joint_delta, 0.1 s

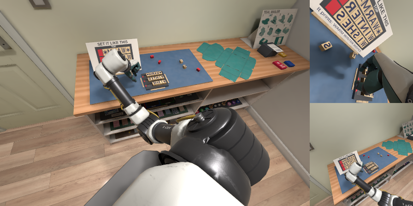R joints 31 5 97 -36 -102 20, 492 -376 67, -27 -28 -92, 73 -68 0, 17, tips 15 25 124, 15 69 125, 6 44 72, -10 41 64, -21 40 58. Torso joints 267. Base. Head -47 52. Camera 91 -58 567, 34 -45 -83, -73 -68 7

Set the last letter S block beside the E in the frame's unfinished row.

R579439373447517609501t500500501i500499500m500500502r500500502l500500501 B500500500
